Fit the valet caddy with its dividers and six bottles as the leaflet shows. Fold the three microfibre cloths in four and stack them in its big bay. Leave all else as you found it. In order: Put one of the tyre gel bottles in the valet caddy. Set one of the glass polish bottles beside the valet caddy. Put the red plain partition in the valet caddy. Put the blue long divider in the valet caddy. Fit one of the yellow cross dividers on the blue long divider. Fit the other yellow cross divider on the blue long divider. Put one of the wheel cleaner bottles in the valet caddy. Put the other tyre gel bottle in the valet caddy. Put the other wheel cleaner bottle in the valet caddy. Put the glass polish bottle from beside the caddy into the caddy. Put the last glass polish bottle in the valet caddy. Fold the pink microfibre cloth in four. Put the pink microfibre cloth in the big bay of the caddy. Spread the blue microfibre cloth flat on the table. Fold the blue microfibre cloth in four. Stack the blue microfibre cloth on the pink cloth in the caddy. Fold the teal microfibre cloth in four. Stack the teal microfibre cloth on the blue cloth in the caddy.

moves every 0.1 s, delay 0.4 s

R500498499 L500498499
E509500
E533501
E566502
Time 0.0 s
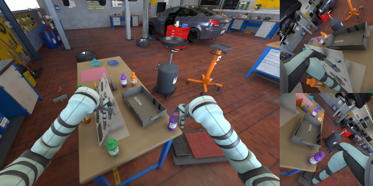C540 R545609332500600500503500600081t513490603i518589604m503590605e592610273 L455605338500600500497500400081t513510603i518411604m503410605e404606283 E502539

E598502
E621503
E631503
E627503
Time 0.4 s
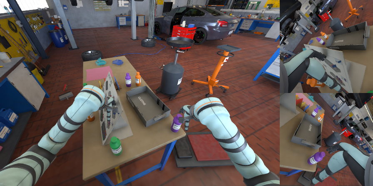C540 R553609328500600500510500599081t513490603i518589604m503590605e595610266 L464605341500600500490500401081t513510603i518411604m503410605e409606290 E506539

R499499499 E608502
L499499499 E576502
hold
hold
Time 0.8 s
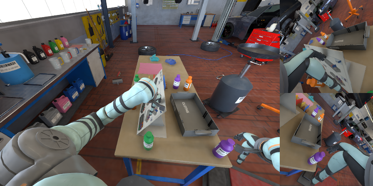C541 R597608280500600500564500577081t513490603i518589604m503590605e598609205 L531605341500600500436500423081t513510603i518411604m503410605e457605329 E540540

hold
hold
hold
hold
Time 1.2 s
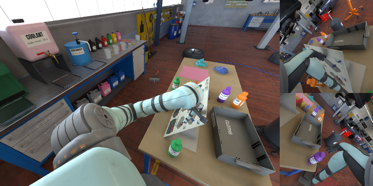C541 R607608253500600500581500558081t513490603i518589604m503590605e588609180 L558605328500600500419500442081t513510603i518411604m503410605e483606336 E555540

hold
E495500
E479502
E453505
E424508
E395511
E371514
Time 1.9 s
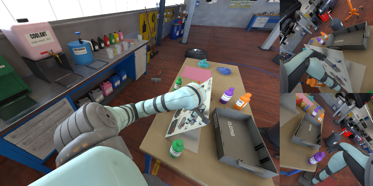C541 R607608253500600500582500558081t513490603i518589604m503590605e588609180 L558605328500600500418500442081t513510603i518411604m503410605e484606336 E555540

E353516
E343516
E340517
E345516
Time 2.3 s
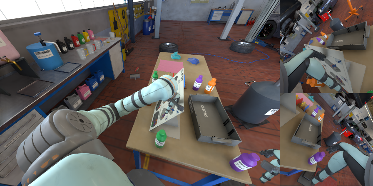C543 R596608283500600500562500578081t513490603i518589604m503590605e599609208 L528605342500600500438500422081t513510603i518411604m503410605e454605328 E538542

E358515
E378513
E403510
E434507
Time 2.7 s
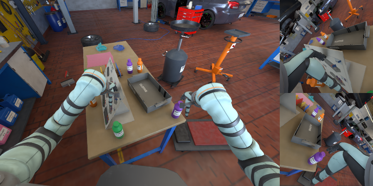C548 R533606338500600500491500600081t513490603i518589604m503590605e586607285 L443603334500600500509500400081t513510603i518411604m503410605e399603273 E495546

hold
hold
hold
hold
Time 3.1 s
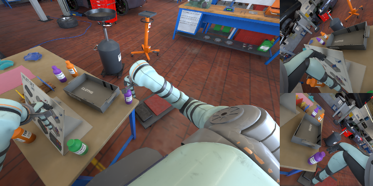C550 R479605343500600500446500584081t513490603i518589604m503590605e551606321 L401602298500600500554500416081t513510603i518411604m503410605e390603223 E467549

hold
hold
hold
E504500
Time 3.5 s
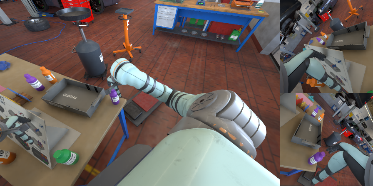C551 R465605340500600500436500577081t513490603i518589604m503590605e539606328 L394602286500600500564500423081t513510603i518411604m503410605e392602211 E460550

E522499
E551498
E585497
E614497
E633496
E642496
E638496
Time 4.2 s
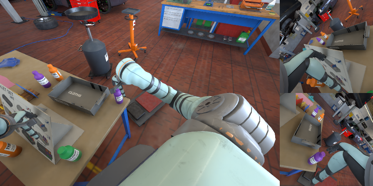C551 R474605342500600500442500582081t513490603i518589604m503590605e547606324 L399602294500600500558500418081t513510603i518411604m503410605e391602219 E465550

E622496
E596497
E561498
hold
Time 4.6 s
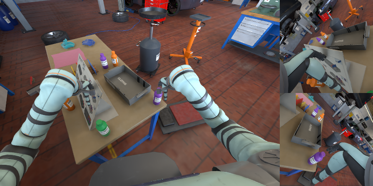C550 R543606334500600500501500600081t513490603i518589604m503590605e591606277 L453602339500600500499500400081t513510603i518411604m503410605e403603283 E501549

hold
hold
hold
hold
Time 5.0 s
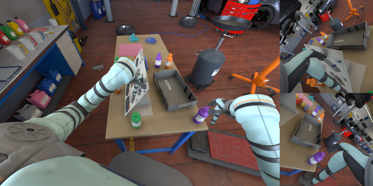C549 R578606309500600500538500592081t513490603i518589604m503590605e601607238 L496602348500600500462500408081t513510603i518411604m503410605e429603314 E523548

hold
R494499499500496500500 L497499502500499500500
R488499499500492500500t500501500 L494500506500498500500t500499500i500501500
R483499499500489500500t500505501i500497501m500498500 L492500508500498500500t500495501i500503501m500502500
R480499499500487500500t500501501i500498501 L490501510500497500500t500499500i500501500
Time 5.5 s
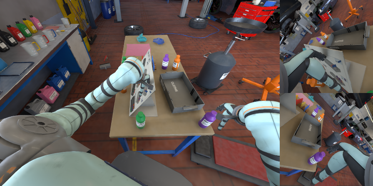C549 R581606306500600500542500591081t513490603i518589604m503590605e601607234 L501602347500600500458500409081t513510603i518411604m503410605e433603317 E525548

R478499499500485500500 L488501512501496500500
R478499499500484500500t500499500i500499500m500498500 L489501512501496500500t500501500i500501500m500501500
R477499499500484500500t500501500 L489501512500496500500m500501500
R477500499501484501500t500502501m500498500 L489501512500497500500t500499501i500501501m500502500
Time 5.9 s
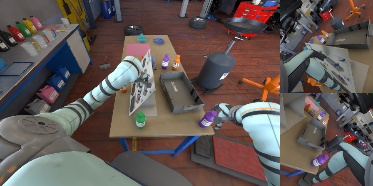C549 R574606306500600500527500596081t513492604i518587605m503588605e600607234 L498603351500600499461499408081t513507604i518413605m503412605e430603317 E525548

R477500498501484501500t500506501i500499500m500498500e491505504 L488501513500497500500
R477499498500485500500t500501500i500502499e491504506 L488501513500496500500t500498501i500502501m500502500
R477499499500485500500t500504501e493502507 L489501512501496500500
R478499499500484500500t500499500m500499500e493502507 L489501512501496500500t500498500i500502500m500502500
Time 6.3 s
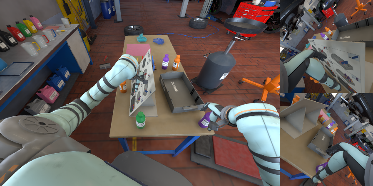C549 R565606306500600500505500600080t513492604i518583606m503587605e599608236 L494604357500600500466500406081t513509604i518414605m503413605e428602316 E525548

R478500499500484500500t500503501 L489501512500496500500t500497501i500501500
R478500499500484501500t500508501i500501500m500497500 L489501512500496500500t500490502i500505501m500504500
R477499499500484501500t500500499i500502499m500498500 L489501512501496500500t500498500i500501500m500501500
R477499499500485500500t500505501i501500500m500497500 L489501512501497500500t500493501i500504501m500502500
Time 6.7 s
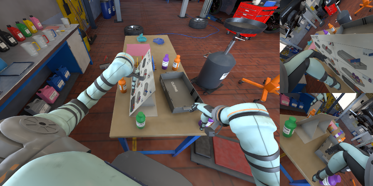C549 R554607306501600500478500598075t513496605i517581607m503585605e595609239 L488606364500600500472500404078t513506605i518416606m503415605e425602315 E525548

R478500499500484500500t500496499i500504499m500499500 L489501512500497500500t499504499i500499499m500499500
R478500499500484500500t500498499i500502498m500499500e489502509 L489501512500496500500t500499500i500501500m500503500
R478500499501485500500t500498499e487503509 L489501512501496500500t500503499i500498499m500501500
R477500500501484500500t500500499i500499499m500498500e487502510 L489501512501496500500t500497500i500501500m500502500
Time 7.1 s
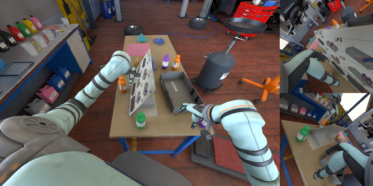C549 R544607306500600500455500589070t513499605i518580607m503582605e592609243 L483607369500600500478500403070t513500606i518419606m504418605e422601315 E525548

R477500501502484500500t500506501i500498501m500497500 L489501512500496500500t500487501i500508501m500505500
R477501502502485499500t500513501i500493502m500494500 L490500512500497500500t500501500i500499500m500501500
R476502504503485499500t500502500i500498500m500499500 L490501512500497500500t500496500i500503500m500503500
R477502505504485499500t500505500i500495500m500499500 L489501512501496501500t500507498i500497499m500499500
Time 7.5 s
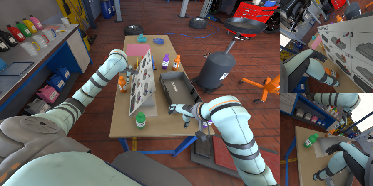C549 R535608306501600501437500578071t513498605i518582605m503582605e588610246 L479608375500600500483500401070t513501605i518419606m504419605e421600315 E525548

R477502505504485498500t500494499i500502499m500501500 L489500512501496500500t500501500i500499500m500501500
R477502505505485498500t500501500m500498500e494494513 L490501512500496500500t500492500i500505500m500504500
R477503506505485499500t500496499i500501499m499500500e500490514 L490501512500496500500t500501500i500499500m500501500
R478503506505485499500m500499500e500489514 L490501512501497500500t500494500i500504500m500502500
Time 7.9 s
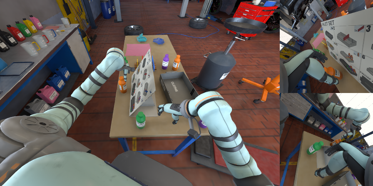C549 R524609308502600505420499560060t513505605i518577606m504578605e583610251 L474609381500600500488500401062t513496606i518422606m504422605e420599316 E525548

R478503506505485499500e498488515 L490500512501497500500t500505499i500498499m500498500
R477503506505485499500t500499500i500499500e497487515 L489500511500496500500t500499500i500501500m500502500
R477503506505485498500t500501500e495487516 L489501511500496500500t500490499i500506500m500505499
R478502505505486498500t500502500e495486516 L490501512501496501500t500501500i500501500m500501500
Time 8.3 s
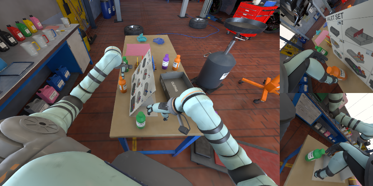C549 R514611311503599512408498540062t513503605i518578605m503577605e580607257 L469610387500600500494500400059t513495606i518423606m504424605e420598316 E525548

R480502505504487499500t500501500i500499500m500499500e496486515 L491500511501497501500t500496500i500504500m500501500
R483501505504489499500t500501500m500499500e497486514 L492499508500498500500t500507499i500498499m500498500
R487501503503491500500i500499500e497489511 L494500506500498500500
R491500501502493500500m500499500e498492507 L496499504501498500500
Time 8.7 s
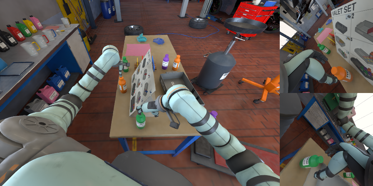C549 R502613315502598521401499515062t513502604i518577605m503577605e577600266 L464612394500600500501500400051t513490605i518427606m504427605e419596318 E525548

R496499500e498496504 L498498501t500502500
Re499499501 L500498499
hold
hold
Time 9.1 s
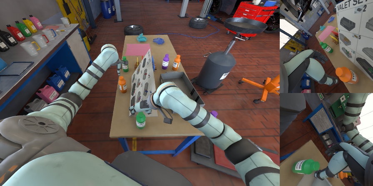C549 R496614317500597525400500501061t513503604i518576605m503576605e576596270 L461612397500600500503500400058t513496604i518425605m504425605e419595318 E525548

hold
hold
R501498498 L501497498
R501497497 L501496497
L501497497
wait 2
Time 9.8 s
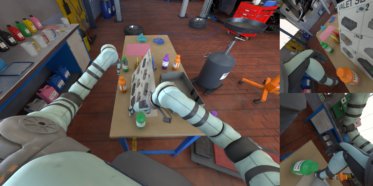C549 R496614318500597526400500500061t513503604i518576605m503576605e576594271 L460612397500600500504500400059t513497605i518425605m504425605e419595318 E525548

R501503500t500501500i500499500m500499500 L501502498t500499500i500501500
R501507501t500503500i500497500m500497500 L502507497t500497500i500503500m500503500
R501511502501500500500t500506500m500498500 L503512496t500496500i500504500m500502500
R501514503t500515500i500491500m500495500 L503516495t500487500i500510500m500505500
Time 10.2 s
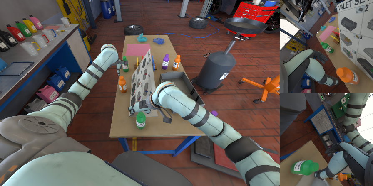C549 R496614317500597526400500500061t513503604i518576605m503576605e576594271 L460612397500600500504500400059t513497605i518425605m504425605e419595318 E525548

R501515503t500502500i500499500m500499500 L502517496t500499500i500502500m500500501
R501516503t500510500i500492500m500495500 L501517497500500500500t500490499i500508500m500505500
R501515503t500497500i501500500m500498500 L501517497t500502500i500499500m500502500
R501515503t500498500i500499500m500498500 L501516498t500501500
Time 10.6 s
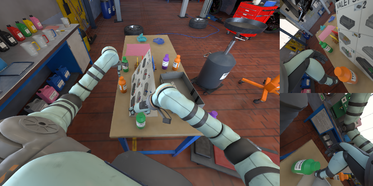C549 R496618319500597526400500500054t513507604i517573605m504574605e576597269 L461617396500600500504500400054t513494605i518428605m504427605e419597316 E525548

R501511502m500499500 L501512499m500501500
R501506501 L501507498
R501502500 L500503498
hold
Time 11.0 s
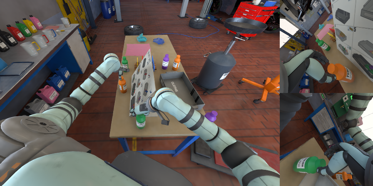C549 R496625320500597526400500500042t513514605i518567605m504570605e574599268 L462624395500600500504500400042t513487604i518434605m504430605e419599315 E525548

hold
R500498498500499500500
hold
R500499499
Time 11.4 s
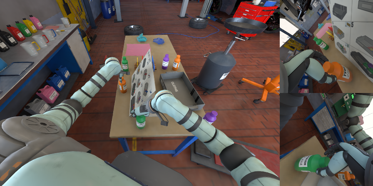C549 R496629322500597526400500500046t513510605i518568605m504569605e574601267 L462629395500600500504500400046t513490605i518431605m504431605e419601313 E525548

Rt500503500i500497500m500497500 Lt500497500i500503500m500503500
Rt500509500i500492500m500492500 Lt500491500i500509500m500508500
Rt500512500i500488500m500488500 Lt500488500i500512500m500512500
Rt500504500i500498500m500499500 Lt500497500i500502500m500501500
Rt501515497i500490498m500495499 Lt501487497i500507499m500503499
